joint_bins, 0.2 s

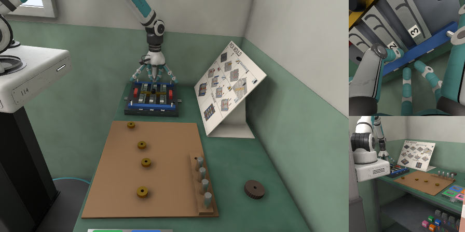R joints -50 46 89 -3 45 -46, 447 449 56, 2 -3 -100, -13 99 -3, 31, tips 0 -23 146, 111 -36 131, 14 19 147, -14 20 147, -110 -36 132. Torso joints 707. Base. Camera 601 -517 502, -3 83 -56, 99 9 8

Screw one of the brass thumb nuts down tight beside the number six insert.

128 128 128 128 128 128 50 128 127 129 129 128 127 128 128 128 128 128 128 126 128 126 128 128 128 128
